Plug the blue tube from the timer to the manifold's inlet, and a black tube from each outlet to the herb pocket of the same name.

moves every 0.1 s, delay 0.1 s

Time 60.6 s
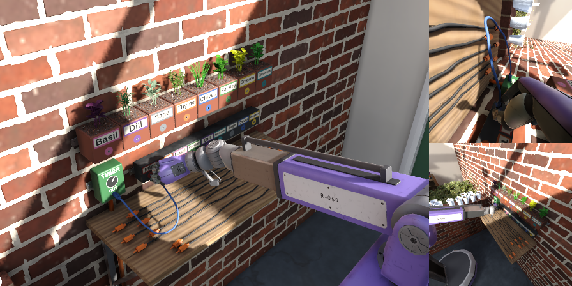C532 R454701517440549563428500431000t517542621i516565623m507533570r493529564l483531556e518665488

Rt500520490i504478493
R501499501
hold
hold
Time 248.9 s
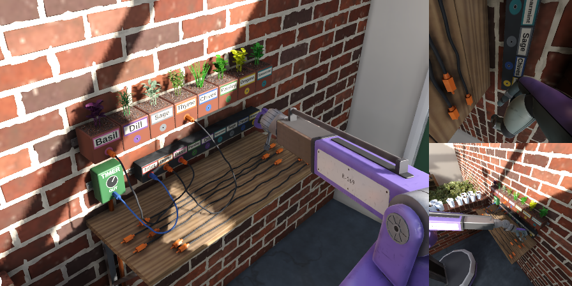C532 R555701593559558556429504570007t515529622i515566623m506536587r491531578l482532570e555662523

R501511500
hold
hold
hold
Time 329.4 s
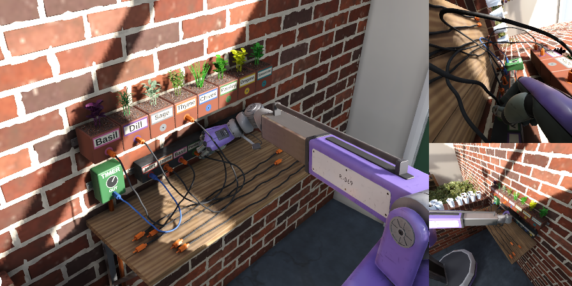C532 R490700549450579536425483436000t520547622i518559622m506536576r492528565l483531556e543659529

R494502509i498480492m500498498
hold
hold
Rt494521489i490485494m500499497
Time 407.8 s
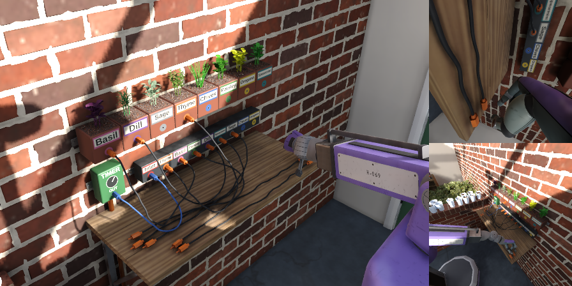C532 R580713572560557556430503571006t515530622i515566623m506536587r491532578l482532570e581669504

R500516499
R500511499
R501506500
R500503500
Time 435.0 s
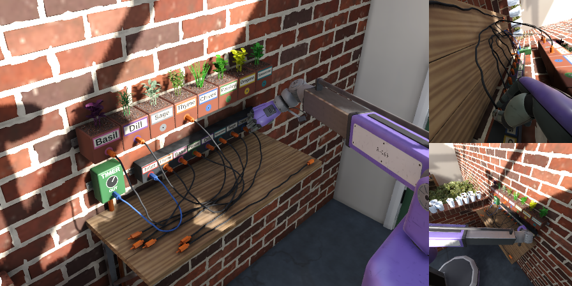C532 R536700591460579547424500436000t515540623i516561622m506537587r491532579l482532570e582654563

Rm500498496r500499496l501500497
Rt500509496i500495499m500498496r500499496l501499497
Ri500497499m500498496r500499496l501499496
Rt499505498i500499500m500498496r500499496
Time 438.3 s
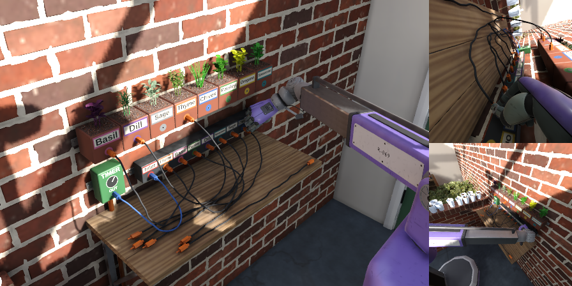C532 R534699594460579547424500435000t525549620i516562622m507534581r492530573l482531565e580654567

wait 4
R494506508
R495506509
R494507508
R493508507
R492509505
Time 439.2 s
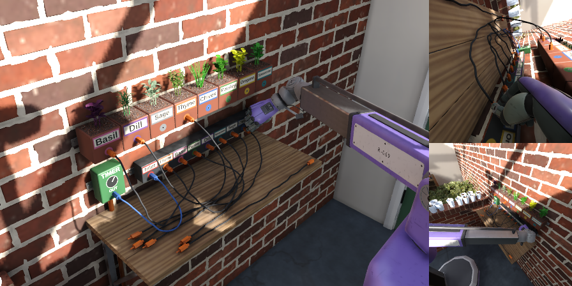C532 R535699594460579546424500435000t525550619i516563622m507534581r492530573l482531565e580654568

R491508505
R491508505
hold
hold
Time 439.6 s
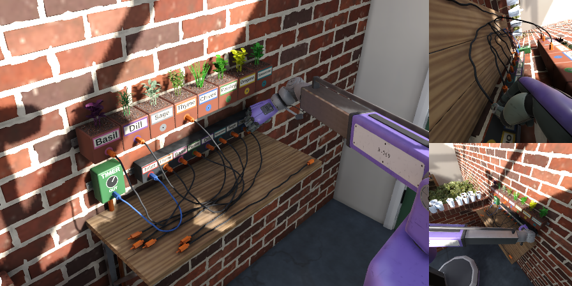C532 R534699594460579547424500435000t525549620i516562622m507534581r492530573l482531565e579654568

R492507506
R491506505
R492504505
R492503506
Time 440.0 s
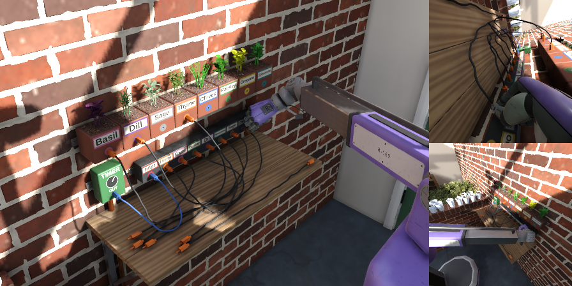C532 R534699594460579547424500435000t525548620i516562622m507534581r492530573l482531565e579654567

R494504507
R495504508
R495505508
R495506507
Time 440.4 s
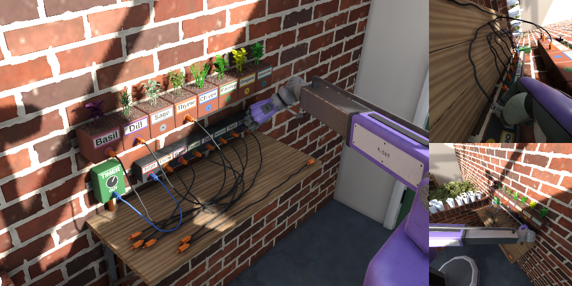C532 R534699594460579546424500435000t526549619i516562622m507534581r492530573l482531565e579654568

R494507506
R493507505
R492506505
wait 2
R497504499
R501501494t492502500i500496499
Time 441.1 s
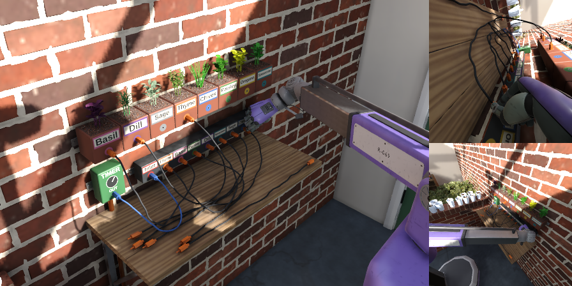C532 R534699594460579547424500435000t526549619i516562622m507534581r492530573l482531565e579654568

R501501494t498501500i500499500
Rt503501499i500501500r500500499
Ri500502500r500500501
R500501499t503500499i500503500r499500500
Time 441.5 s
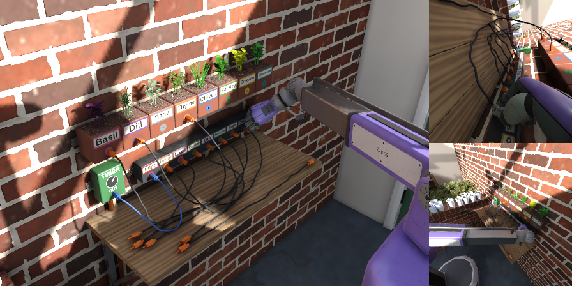C532 R535699593460579547424500435000t522547621i516561622m507534581r492530573l482531565e580654565

Rr500500499
Rt503498499i500504500r500500499
R500500499t503498499i500504501
Rt503498499i500504501
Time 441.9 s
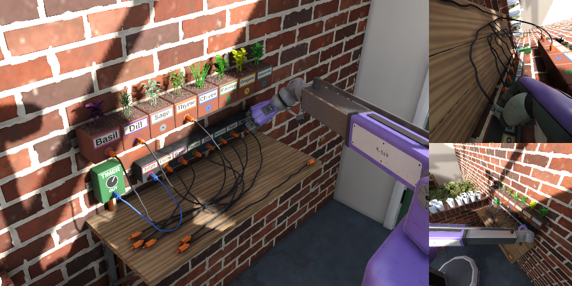C532 R535699593460579547424500435000t524546620i516564622m507534581r492530573l482531565e580654565

Ri500501500
Rt502499500i500499500
Ri500497500
Rt501500500
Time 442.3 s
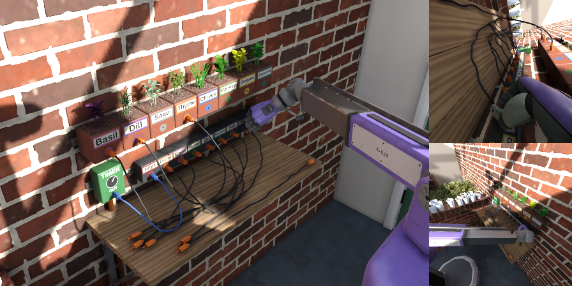C532 R535700592460579547424500435000t526544619i516567623m507534581r492530573l482531565e580654565

hold
Rt500501500
R502498498t500502500i500498499
R504498496
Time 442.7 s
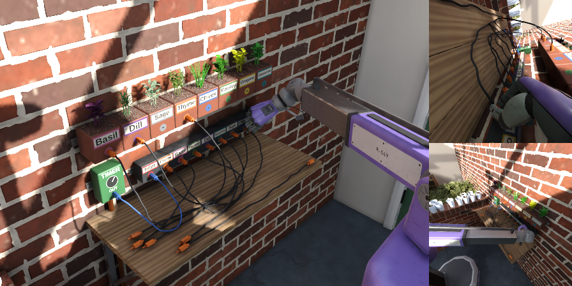C532 R535699592460579547424500435000t527544619i516566623m507534581r492530573l482531565e580654565

R505497495
R505497495t500502499
R503497496t497498500i500501500m500500501r500500501l500500501
Rt493491502i500503501m500501503r500501503l500501502
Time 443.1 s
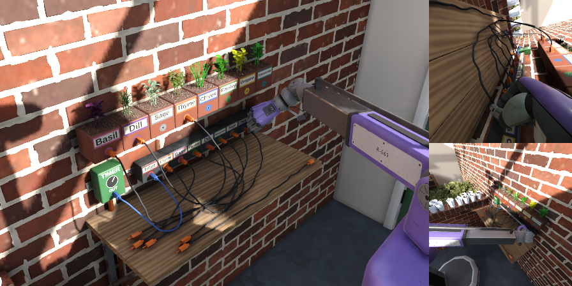C532 R536699591460579547424500435000t527545620i516564622m507534581r492530573l482531565e582653564

Rt491486502i499504501
Rt492488502m499501503r500501503l500501502
Rt495492501i499500500m499501503l500501504
Rt497493501i500503500r500500502
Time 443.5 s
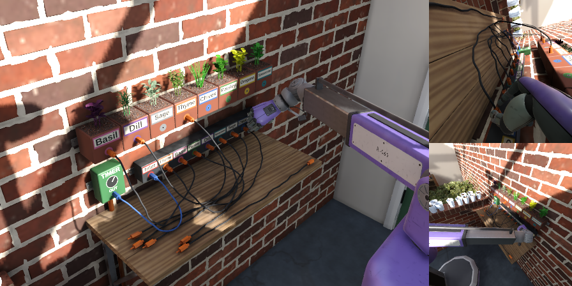C532 R536699591460579547424500435003t518534621i515568623m507535584r492531576l482532567e582653563

Rt498492500i500505500m500501502
Rt499493500
Ri500502500l500500501
hold
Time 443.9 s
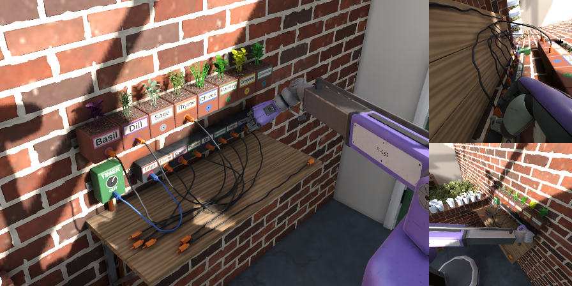C532 R536699591460579547424500435013t515526622i515571623m506536586r492531578l482532570e582653563

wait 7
R501501499
R501503499
R501504499
R501504499
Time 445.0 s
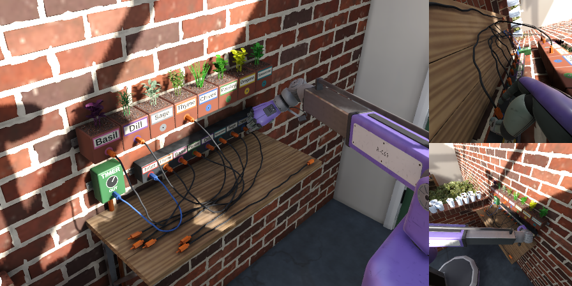C532 R536699590460579547424500435015t515524622i515571623m506536586r492531578l482532570e582654563

hold
hold
hold
Rt500504500i500499500
Rt500505500i500497500
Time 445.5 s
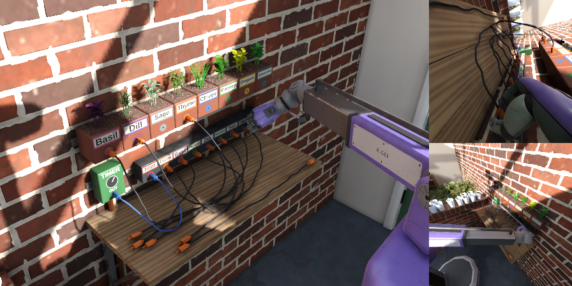C532 R536701590460579547424500435015t515524622i515571623m506536586r492531578l482532570e582655563

Rt500505500
Rt500504500i500497500
Rt500504500i500497500
Rt500504500i500497500
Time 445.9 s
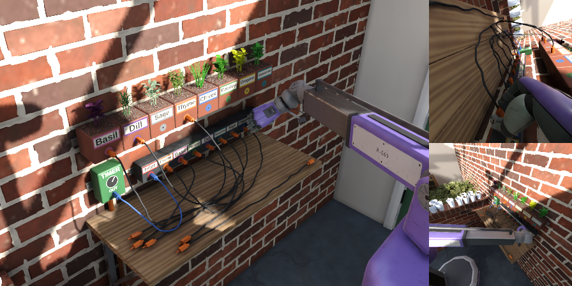C532 R536701590460579547424500435008t515529622i515568623m506536586r492531578l482532570e582655563

Ri500496500
Rt499504500i500496499
Rt500504500i501495499
Rt500504500
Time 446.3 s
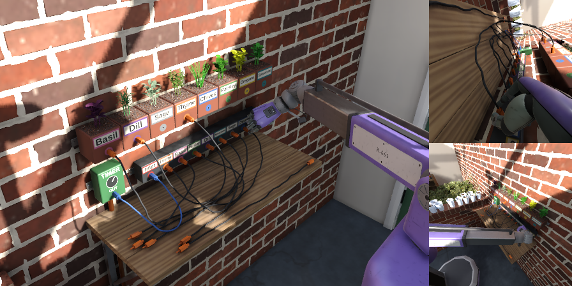C532 R536701590460579547424500435001t515534622i516564622m506536586r492531578l482532570e582655563

Rt500503500i500502500
Rt500503500
Rt499504500i499503501
Rt500504500i500502501
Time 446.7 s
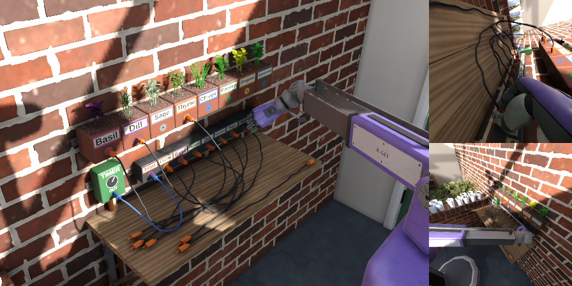C532 R536701590460579547424500435000t515538622i516564622m506536586r492531578l482532570e582655563

Rt500504500i500501500
Rt500504500i500497500
Rt500504500
Ri500499500
Rt500504499i500498500
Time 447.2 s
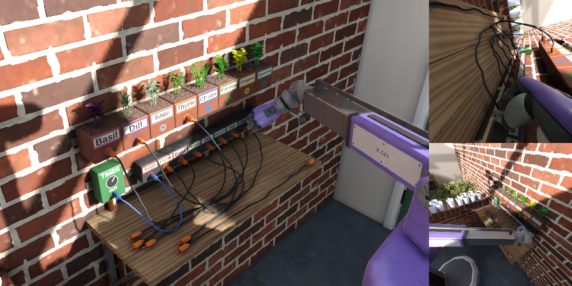C532 R536701590460579547424500435000t515540623i516564622m506537587r492531578l482532570e582655563

Ri501496499m500499500
Ri501495499
hold
Rt499506499i499503500
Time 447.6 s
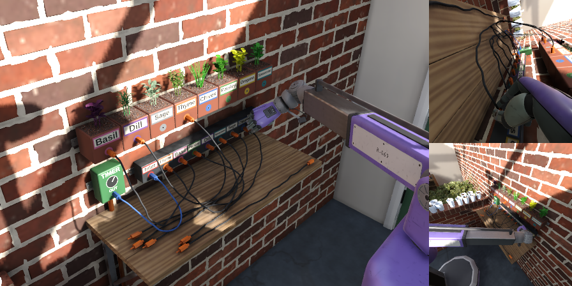C532 R536701590460579547424500435000t516541623i516561622m506537587r492531578l482532570e582655563

Ri499508501
hold
Rt499507499i499507501
Rt501510495i501496499m500498498r500500498l501500500
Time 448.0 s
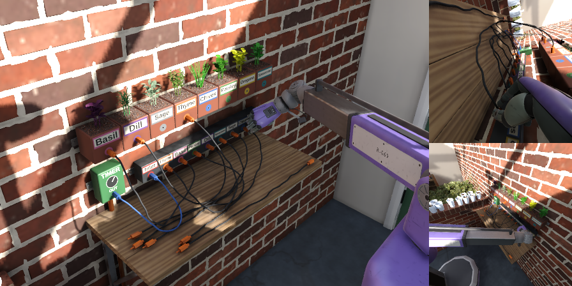C532 R536701590460579547424500435000t516541623i515566622m506538587r492531578l482532570e582655563

Rt500503498i500501500m500499499r500501500l500500501
Rt499502498i500498500
Rt498503500
Rt499503500m500499500
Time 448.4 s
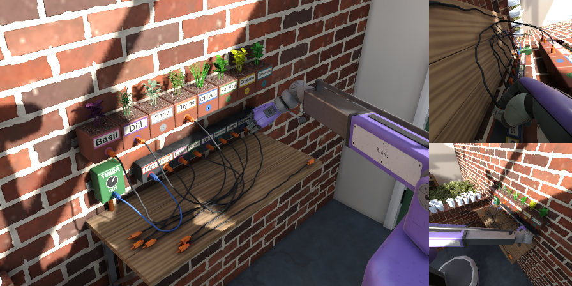C532 R536701590460579547424500435000t517543622i516567623m506538587r492532578l482532570e582655563

Rt499504500i501496500r500499499
Rt499506499i501495499
Rt499502499i501495499
hold
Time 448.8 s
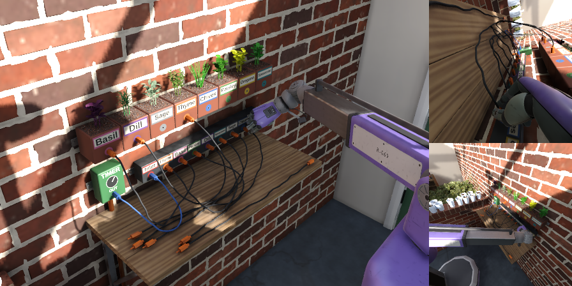C532 R536701590460579547424500435000t516542624i516564622m506538587r492531578l482532571e582655563

Rt498504498i499502500
Rt499506499
Ri499503501
Ri500502501
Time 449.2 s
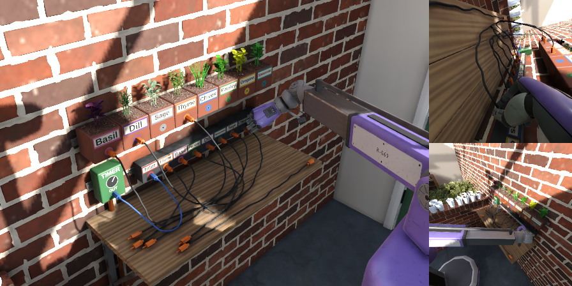C532 R536701590460579547424500435000t516543623i516563622m506538587r492531578l482532571e582655563

hold
Rt498504498i500498500
Rt498501498i500496499
R500499500i500495499
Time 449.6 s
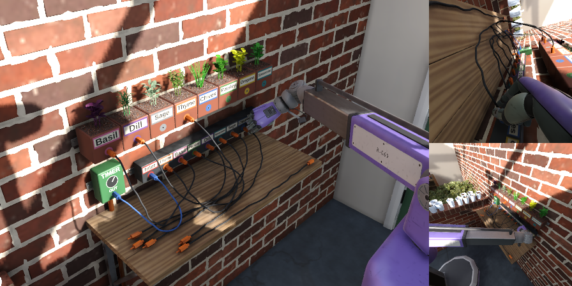C532 R536701590460579547424500435000t517543624i516564623m506538587r492531578l482532571e582655563

R499499501i500497500
R499499502t498503499i499506501
R499498501t498505499
Rt500510496i501495499m500499499r500500499l501500499
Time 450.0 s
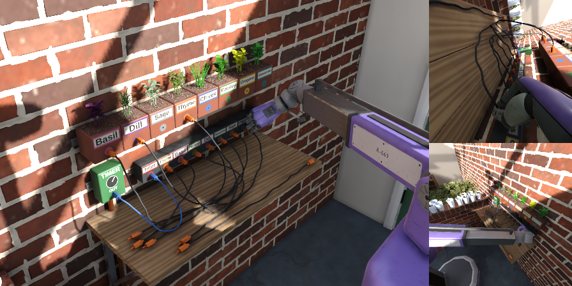C532 R536701591460579547424500435000t516542623i515564623m506537587r492531578l482532571e582655564

Rt501518492i503483496m501498496r500499496l502500497
R500498500t502523488i504476493l502499496
R497499503m501498496r500499496l502499496
R497499504m500498496r500499496l502499496
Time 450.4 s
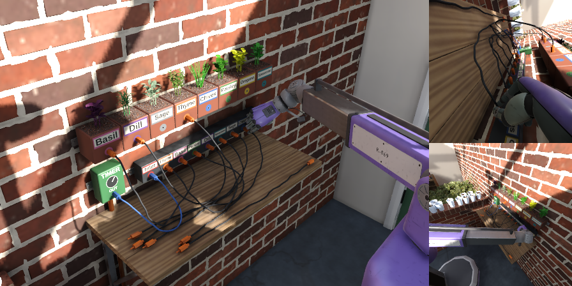C532 R536700591460579547424500435000t518545622i516562622m506537586r492530575l483531567e581655564

Rm500498496r500499496l501499496
R498499503m500498496r500499496l501499496
Rm500498496r500499496l501499496
Rm500498496r500499496l501500497
Rm500498496r500499496
